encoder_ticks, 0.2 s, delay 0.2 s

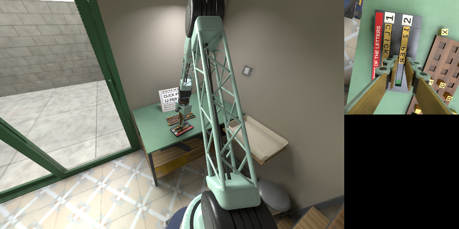R joints 22 47 112 0 22 61, 698 -264 47, 0 0 -100, 99 13 0, 19. Torso joints 144. Base. Camera 56 171 804, 68 -35 -64, -46 -89 0
2294,2579,3319,2052,2293,2738,19,144,0,0,2048

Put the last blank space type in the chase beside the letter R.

2306,2569,3289,2051,2332,2744,19,144,0,0,2048
